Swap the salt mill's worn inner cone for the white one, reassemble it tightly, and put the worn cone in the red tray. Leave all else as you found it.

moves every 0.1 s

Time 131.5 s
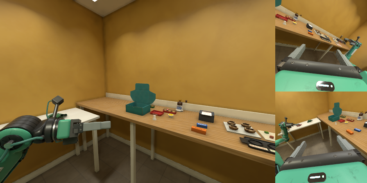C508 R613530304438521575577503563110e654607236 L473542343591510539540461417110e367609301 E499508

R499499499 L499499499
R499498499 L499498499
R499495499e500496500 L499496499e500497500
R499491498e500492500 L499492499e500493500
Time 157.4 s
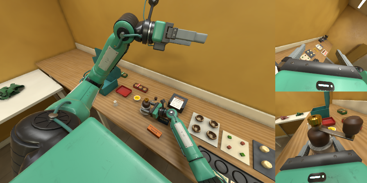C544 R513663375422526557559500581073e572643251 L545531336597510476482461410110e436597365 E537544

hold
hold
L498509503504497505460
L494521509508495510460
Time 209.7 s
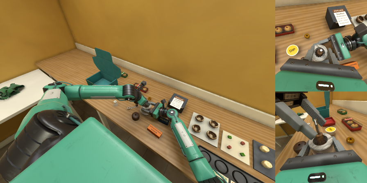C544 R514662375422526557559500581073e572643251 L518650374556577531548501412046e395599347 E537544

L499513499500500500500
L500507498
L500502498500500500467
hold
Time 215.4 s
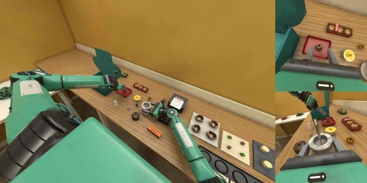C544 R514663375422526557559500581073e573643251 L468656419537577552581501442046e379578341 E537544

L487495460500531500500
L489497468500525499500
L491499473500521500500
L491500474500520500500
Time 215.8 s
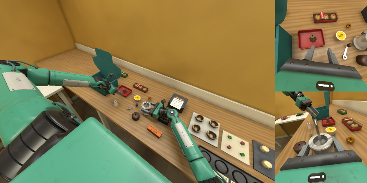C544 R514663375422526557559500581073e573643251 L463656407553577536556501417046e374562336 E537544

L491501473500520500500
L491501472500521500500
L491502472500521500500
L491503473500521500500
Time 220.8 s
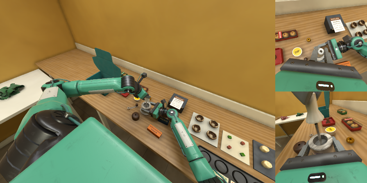C544 R514663375422526557559500581073e572643251 L519634374556577531548500412021e395596348 E537544

L500504498
L500504498
L500504498
L500504498
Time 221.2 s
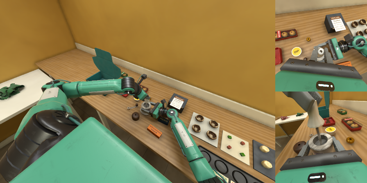C544 R514663375422526557559500581073e572643251 L519636374556577531548500412021e395597348 E537544

L500504498
L500504498
L500504498
L500504498
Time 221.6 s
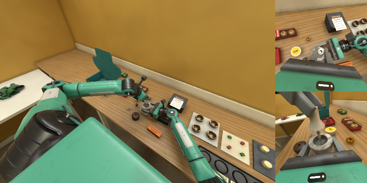C544 R514663375422526557559500581073e572643251 L519639374556577531548500412021e395598348 E537544

L500504498
L500504498
L500504498
L500504498
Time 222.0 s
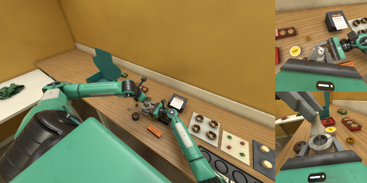C544 R514663375422526557559500581073e572643251 L518641374556577531548500412021e395599347 E537544

L500504498
L500504498
L500504499
L500504499
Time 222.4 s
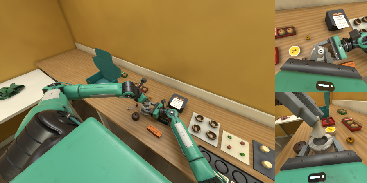C544 R514663375422526557559500581073e572643251 L518643374556577531548500412021e395600347 E537544

L500504498
L500504498
L501504498
L501504498
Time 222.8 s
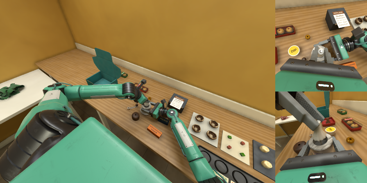C544 R514663375422526557559500581073e572643251 L518646374556577531548500412021e395601346 E537544

L500504498
L500504498
L500504498
L500504498
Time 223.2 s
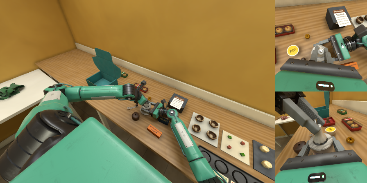C544 R514663375422526557559500581073e572643251 L519648374556577531548500412021e395602346 E537544

L500504498
L500503498
L500504499
L500504499
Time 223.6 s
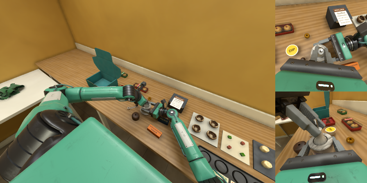C544 R514663375422526557559500581073e572643251 L519650374556577531548500412021e395602345 E537544

L500504498
L500504498
L500504498
L500504498
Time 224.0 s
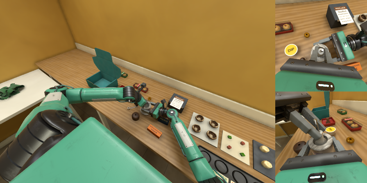C544 R514663375422526557559500581073e572643251 L518653374556577531548500412021e395603345 E537544

L500503498
L500502498
L500501498
L500501498500500500500
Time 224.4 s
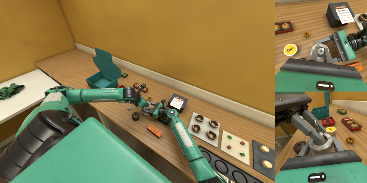C544 R514663375422526557559500581073e572643252 L518654374556577531548500412021e395604345 E537544

hold
L500499498
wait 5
L500499498500500500525
hold
hold
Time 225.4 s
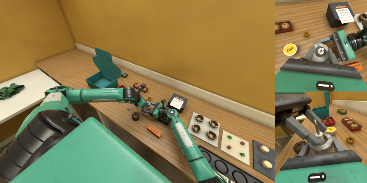C544 R514663375422526557559500581073e572643251 L518654374556577531548500412046e395604345 E537544

L501498499
hold
L500493498
L500485498
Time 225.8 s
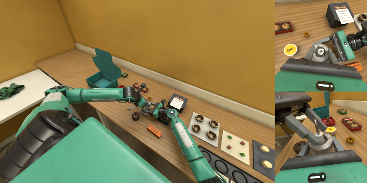C544 R514663375422526557559500581073e572643251 L518653374556577531548500412046e395604345 E537544

L498480497500501500500
L495481494500502500530
L488489488500504500500
L481499482500508500500
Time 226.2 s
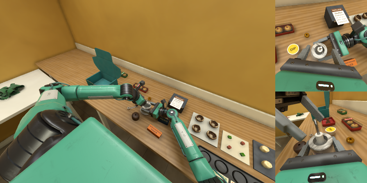C544 R514663375422526557559500581073e572643251 L515647371557577529545500410076e392599345 E537544

L473511477500511500500
L468519473500512500500
L469523473500511500500
L474523476500510500500
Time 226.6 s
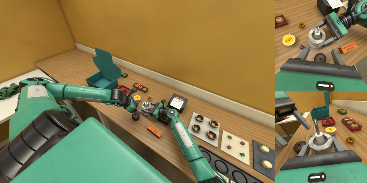C544 R514663375422526557559500581073e573643252 L503655362561577519530500404076e381586341 E537544

L481520483499508500500
L489515490
L496510494500502500500
L499504497
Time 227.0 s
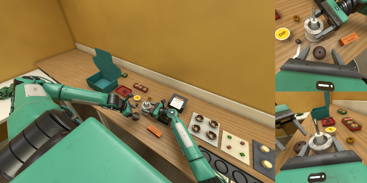C544 R514663375422526557559500581073e573643252 L498661359563577515524500403076e378582339 E537544

hold
hold
L500500498
L500505499
L500512499
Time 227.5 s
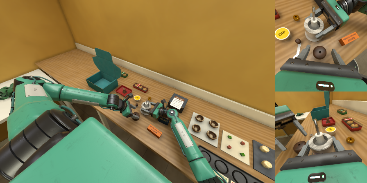C544 R514663375422526557559500581073e573643252 L498662359562577515524500403076e379583339 E537544

L500517499
L500519498
L500516499
L500511498
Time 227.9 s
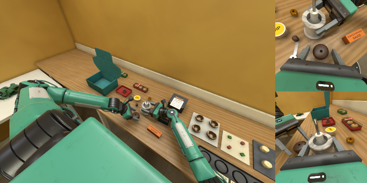C544 R514663375422526557559500581073e573643252 L498670359562577515524500403076e380588338 E537544

L499505499
L500501498500500500473
hold
hold
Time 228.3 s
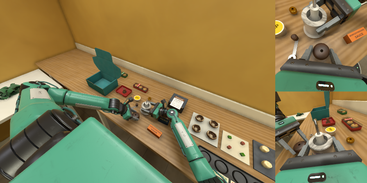C544 R514663375422526557559500581073e573643252 L498672359562577515524500403055e380589338 E537544

L500499498
hold
L500499498500500500491
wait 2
L500490498
L500479498
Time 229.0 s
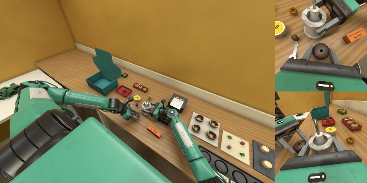C544 R514663375422526557559500581073e573643252 L498669359562577515524500403055e380588338 E537544

L501465499
L502456499501499500500
L505446501501498500500
L508442503500497500500
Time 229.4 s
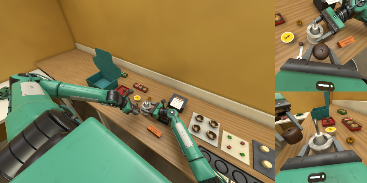C544 R514663375422526557559500581073e573643252 L499650360562577517526500403055e378579339 E537544

L514444508500495500500
L519453513500493500500e511505510
L525467518500491500500e519525514
L529481521501489500500e527537517
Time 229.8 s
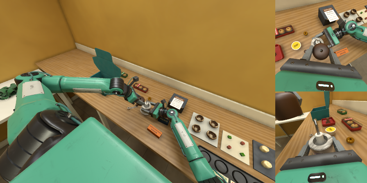C544 R514663375422526557559500581073e572643252 L508633367560577523536500407055e381580343 E537544

L530495521501489500500e532544516
L527503520501490500500
L519512513501492500500
L511519506501495499500
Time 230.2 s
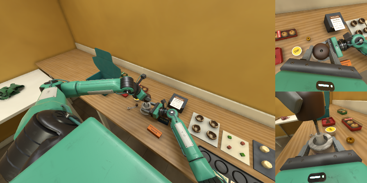C544 R514663375422526557559500581073e572643251 L518637373556577531548500412055e393596347 E537544

L504520501
L501515499
L499508498
hold
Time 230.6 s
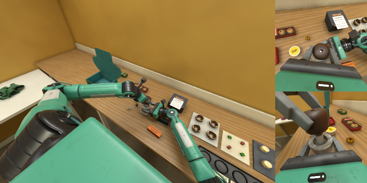C544 R514663375422526557559500581073e572643251 L518643374556576531548500412055e394600346 E537544

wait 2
L500499499
L500500499
L500502498
L500503498
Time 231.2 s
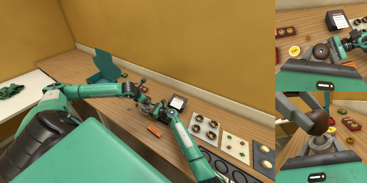C544 R514663375422526557559500581073e572643251 L518644374556576531548500412055e394600346 E537544

L500504498
L500504498
L500504498
L500504498
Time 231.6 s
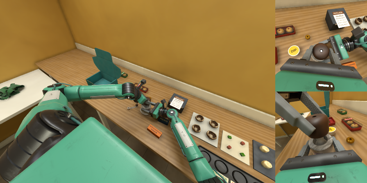C544 R514663375422526557559500581073e572643251 L518646374556577531548500412055e394601346 E537544

L500504498
L500504498
L500504498
L501504498
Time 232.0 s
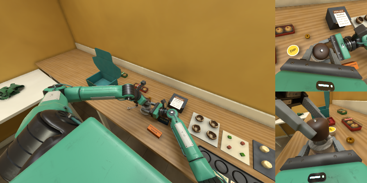C544 R514663375422526557559500581073e572643251 L518648374556576531548500412055e394601345 E537544

L501504498
L500504498
L499504498
L500504498
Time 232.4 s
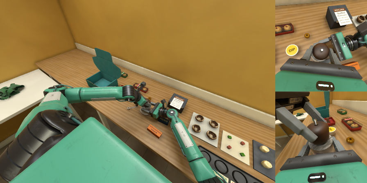C544 R514663375422526557559500581073e572643251 L518651374556577531548500412055e394603345 E537544

L500504499
L500504499
L500504498
L500503498
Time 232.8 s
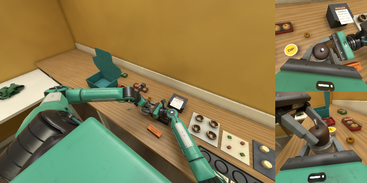C544 R514663375422526557559500581073e572643251 L518653374556576531548500412055e395604345 E537544

L500501498
L500501498
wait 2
L500502498500500500521
hold
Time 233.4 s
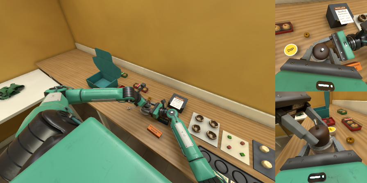C544 R514663375422526557559500581073e572643252 L518653374557576531548500412056e395604345 E537544

hold
L500498499
L500493498
L500484498
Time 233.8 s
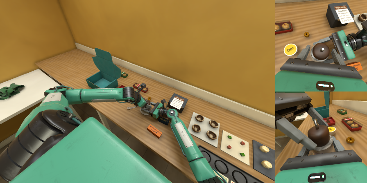C544 R514663375422526557559500581073e572643252 L518653374556576531548500412076e395604344 E537544

L499473498
L497463499500499501500
L488461500500497501466
L476464502500495500500
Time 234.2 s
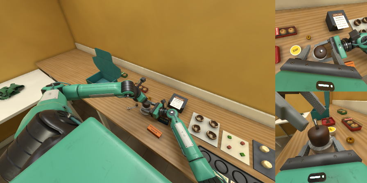C544 R514663375422526557559500581073e572643251 L516640375555577532550500413064e393598346 E537544

L462475503500492500500
L450486505500490500500
L448500505500489500500
L453514505500490500500
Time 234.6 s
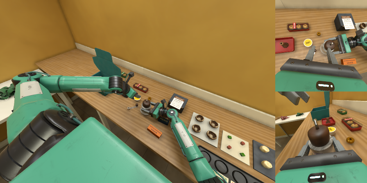C544 R514663375422526557559500581073e573643252 L497634378551577539561500421042e379577341 E537544

L464525503500492500500
L475532502500495501500
L484536501500497500500
L489538501500498500500
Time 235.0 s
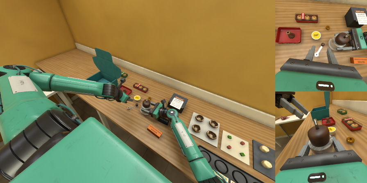C544 R514663375422526557559500581073e573643252 L486647380547577544568500427042e375569338 E537544

L492538499500498500500
L495537499
L498532498
L499523498e505518501
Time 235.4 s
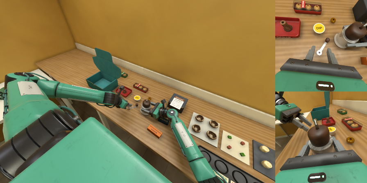C544 R514663375422526557559500581073e573643252 L483663380546577544569500428042e376578337 E537544

L500513498e503510501
Le501505500
L500500498
hold
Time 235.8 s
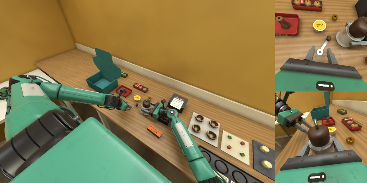C544 R514663375422526557559500581073e573643252 L483666380546577544569500428042e377580337 E537544

hold
L500507499500501500500
L500514499500502500500
L500516499500502500500
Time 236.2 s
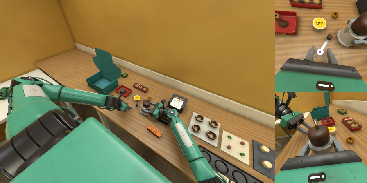C544 R514663375422526557559500581073e573643252 L483670380547577543568500426042e377582337 E537544

L499512499500502500500
L499507498
L500503498501500500472
hold
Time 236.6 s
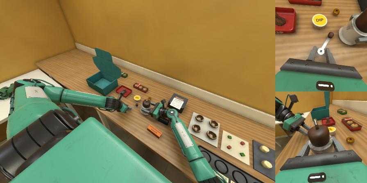C544 R514663375422526557559500581073e573643252 L483674380547577543567500426022e378585337 E537544

L500499499500500500500
L500498499
hold
L500498498
L500498498500500500490
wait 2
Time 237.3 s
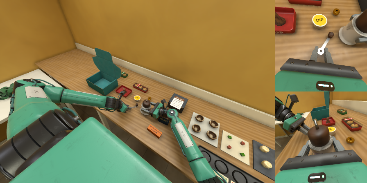C544 R514663375422526557559500581073e573643252 L483674380547577542567500426021e378585337 E537544

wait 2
L500488498
L500476498
L501462497
L503452497501501500500
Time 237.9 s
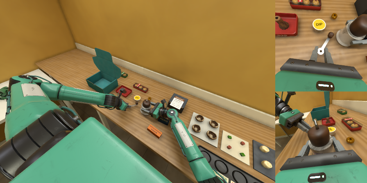C544 R514663375422526557559500581073e573643251 L483665380547577543567500426021e376579337 E537544

L507441497
L511437496500502500500
L518438495500504500500
L526444494500505500500
